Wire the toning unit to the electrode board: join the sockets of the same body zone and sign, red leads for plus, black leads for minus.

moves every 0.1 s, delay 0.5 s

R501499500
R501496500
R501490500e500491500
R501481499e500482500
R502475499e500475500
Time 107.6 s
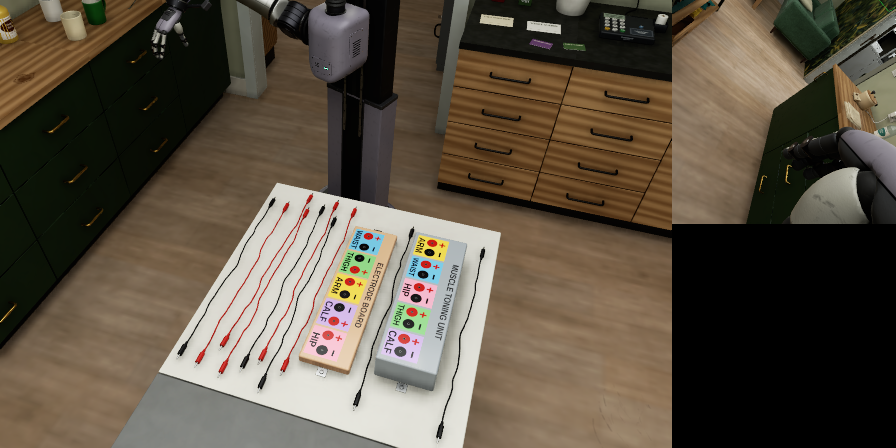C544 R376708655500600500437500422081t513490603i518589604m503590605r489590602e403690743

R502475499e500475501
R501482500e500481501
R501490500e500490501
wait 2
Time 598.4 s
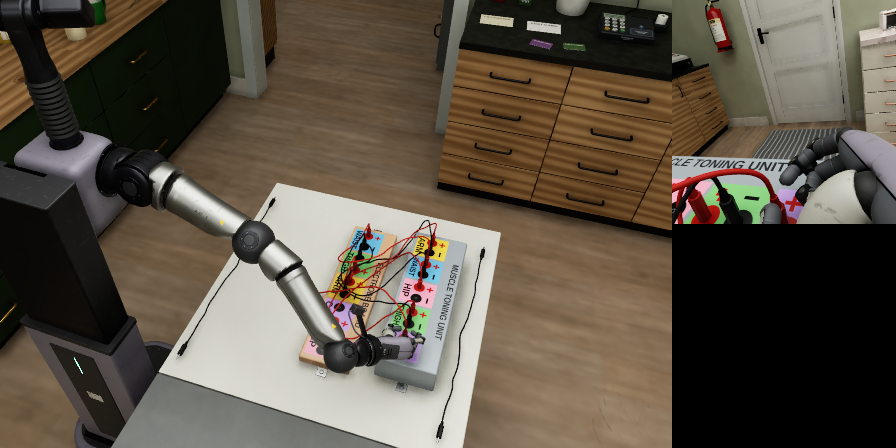C544 R538766443533547582593499463011t515523590i515555592m505536562r492534555e455717464

R499494500
hold
hold
hold
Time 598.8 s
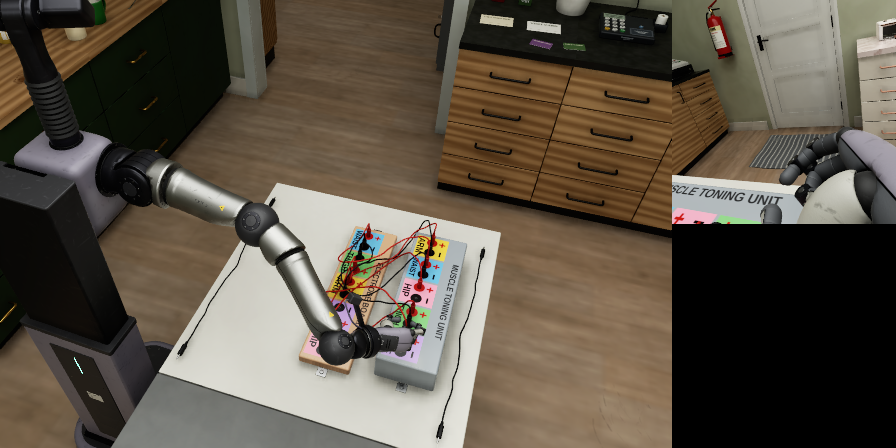C544 R536751438533547582593499463010t514523590i515555592m505536562r492534555e458706465

B503501500
B513504500
B527509500
R499498506 B540513500
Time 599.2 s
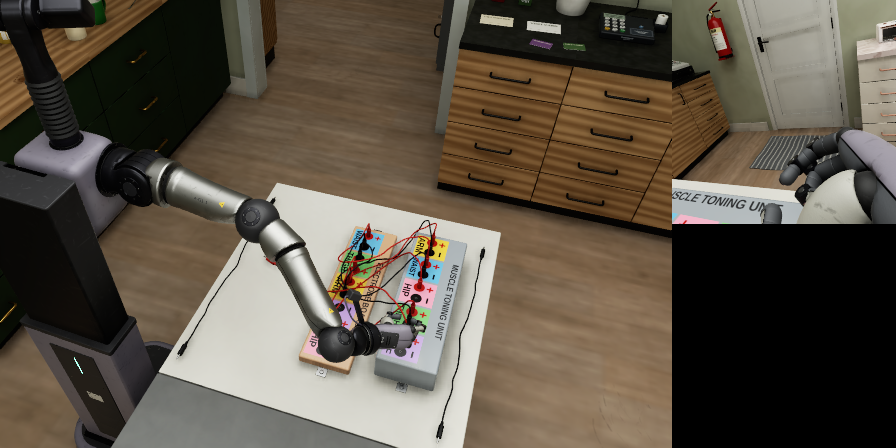C544 R536748438533547582593499463010t514523590i515555592m505536562r492534555e458703465

B549516499
B555518499
B557519499
B555518500
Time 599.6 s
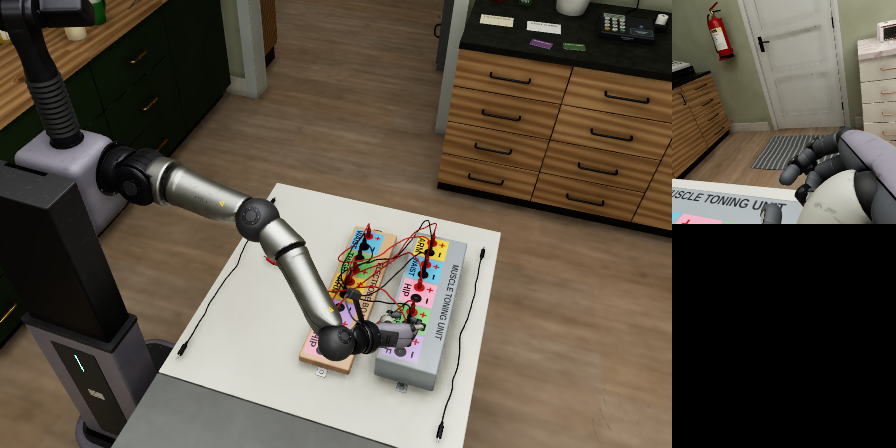C544 R536749440533547582593499463010t514523590i515555592m505536562r492534555e458703467

B549516500
B540513500
B528509500
B514504500
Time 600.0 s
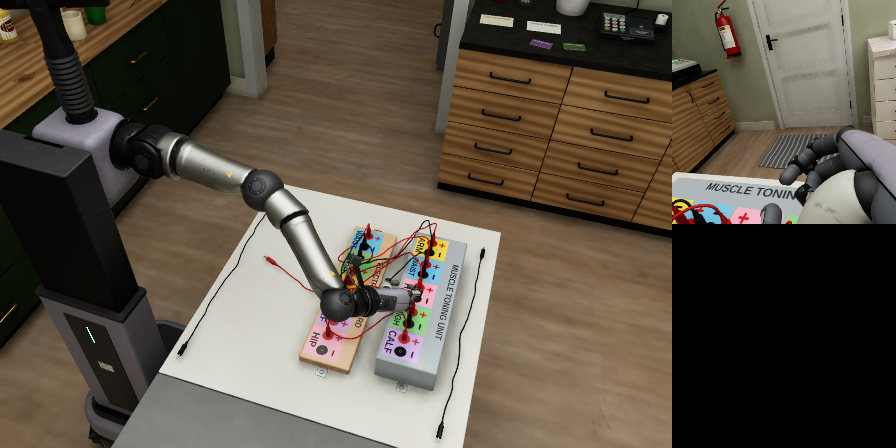C544 R537748464533547582593499463010t514523590i515555592m505536562r492534555e459703488

hold
hold
hold
hold
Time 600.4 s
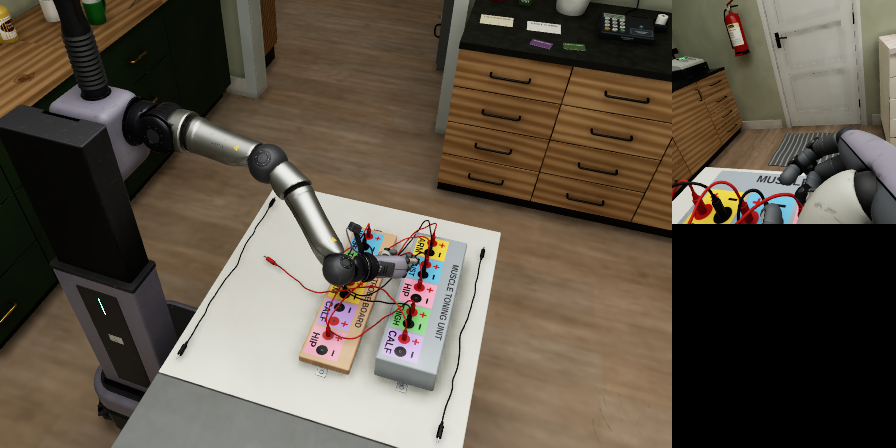C544 R538748486533548581593499463010t514523590i515555592m505536562r492534555e459703511

hold
hold
hold
hold
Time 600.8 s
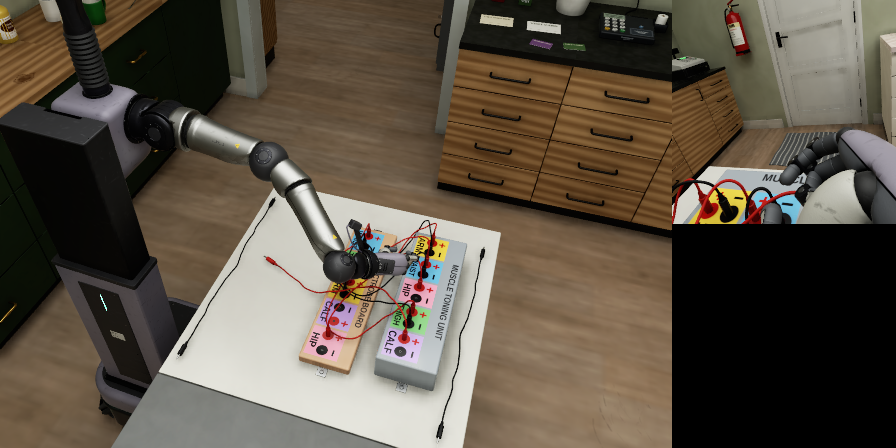C544 R538749486533547582593499463010t514523590i515555592m505536562r492534555e460703514

hold
Re499502499
Re498501498
hold
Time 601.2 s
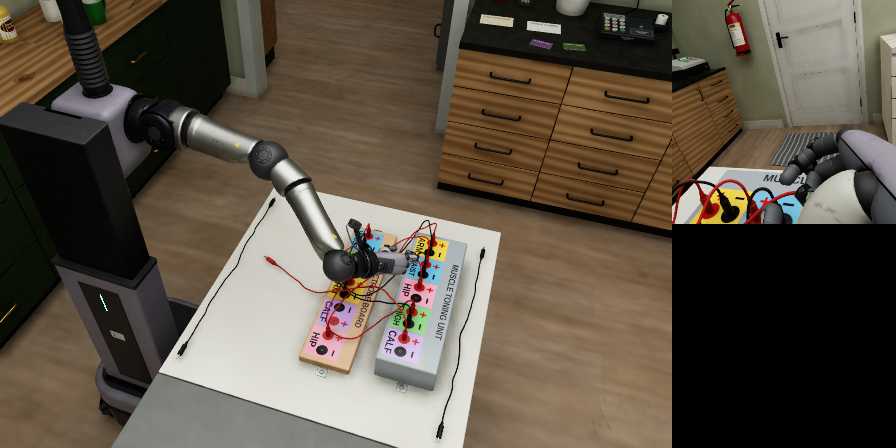C544 R538748487533547582593499463010t514523590i515555592m505536562r492534555e460703514

Re498500498
hold
hold
hold
hold
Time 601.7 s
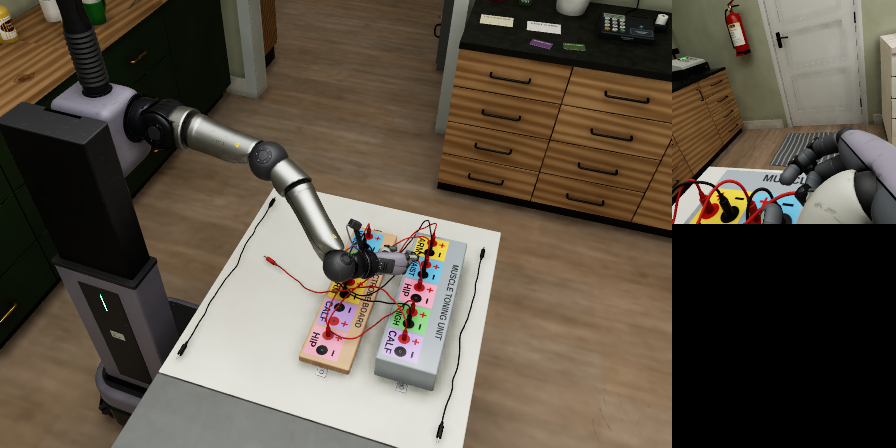C544 R538748487533547582593499463010t514523590i515555592m505536562r492534555e460703514

hold
R488500505498497500500
R476502510497494499500
R462505516494489499500
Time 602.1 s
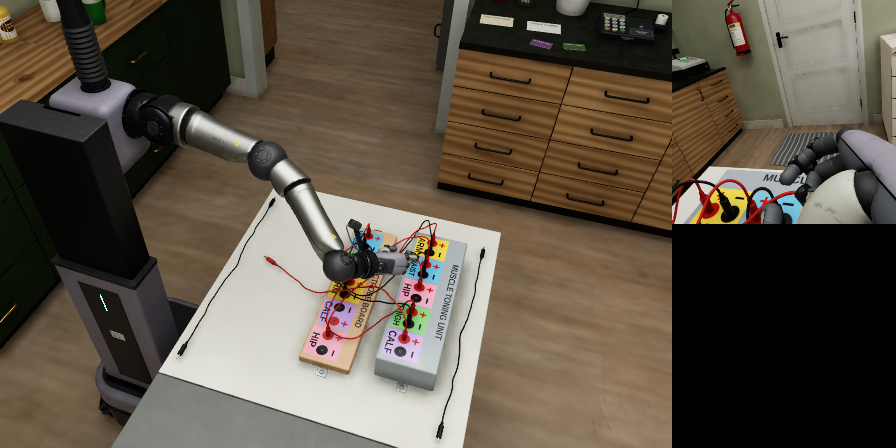C544 R538749487533547582593499463010t514523590i515555592m505536562r492534555e459703514

R453506520493485498500
R448507522491481498500
R448507522490479498500
R450507521489478497500
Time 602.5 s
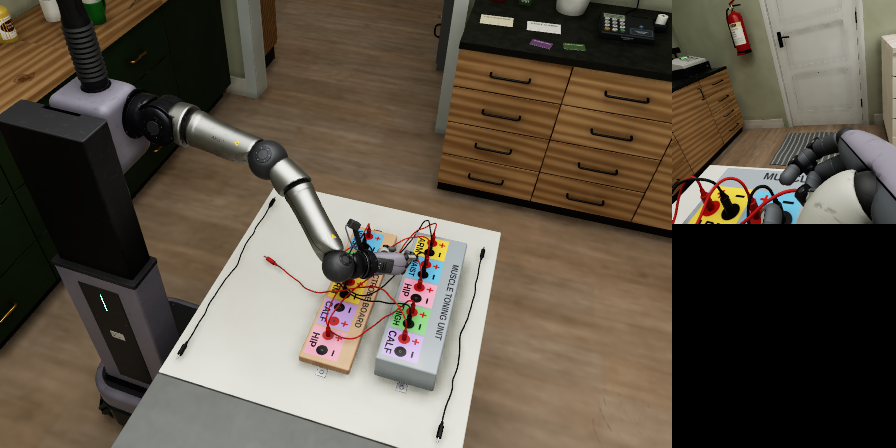C544 R536749487532548582593499464010t514523590i515555592m505536562r492534555e459702514

R452507520489478497500
R455508518489478497500
R456509517489477498500
R458511517489477498500
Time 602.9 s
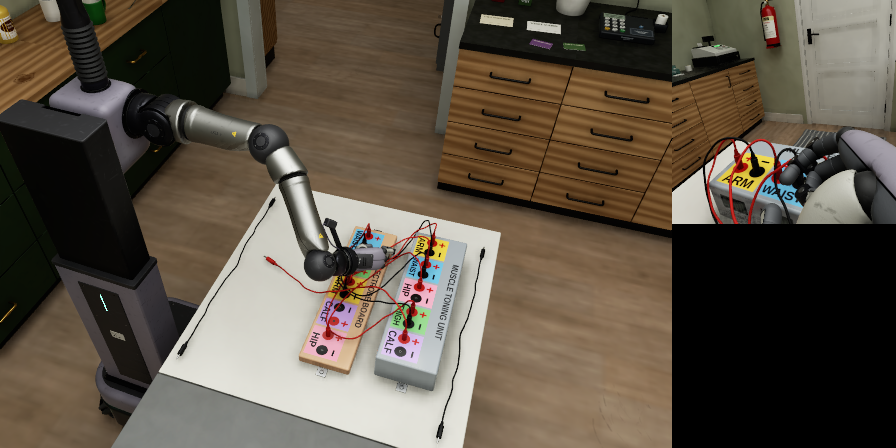C544 R522751493520554581598495479010t514523590i515555592m505536562r492534555e460693516

R459513517489477498500
R460515517488478498500
R460517516488478498500
R461519516489478497500
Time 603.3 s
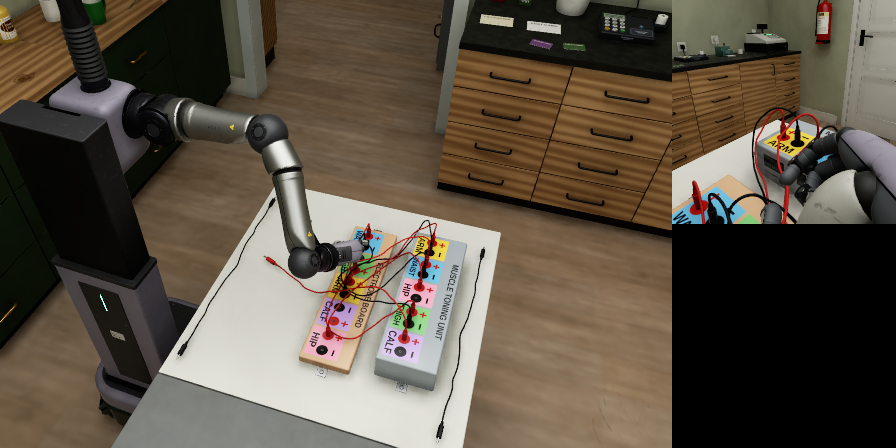C544 R506755499503564577599490504010t514523590i515555592m505536562r492534555e460687517

R461521516489478497500
R460523517489478498500e502496506
R458524517489478498500e502496506
R457527518489479498500e502497506
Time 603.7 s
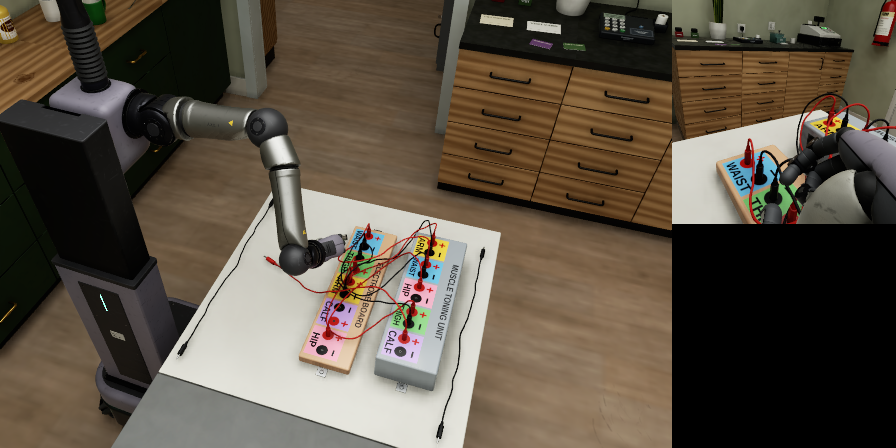C544 R492760503487573567595490530010t514523590i515555592m505536562r492534555e460683518

R456529518490480498500e501499503
R460531517491482498500e502504503
R467531514493486498500
R478530509495491499500
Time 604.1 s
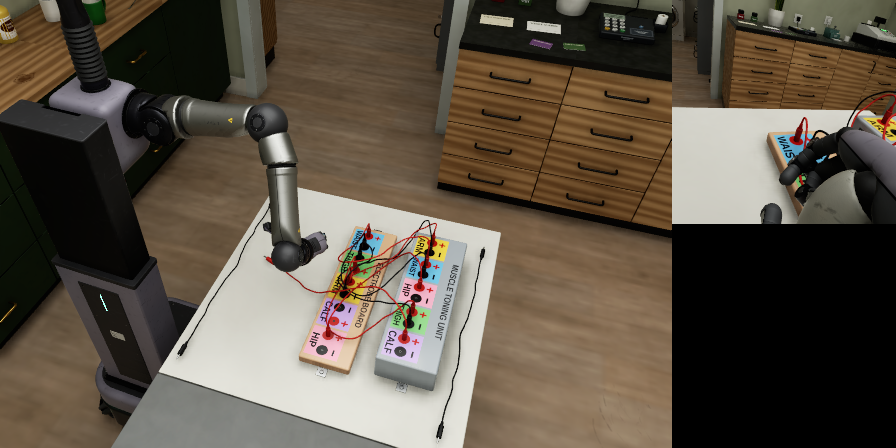C544 R479767508474581552585493553010t514523590i515555592m505536562r492534555e460681519

R487527506497495500500
R494518503
hold
R499503501
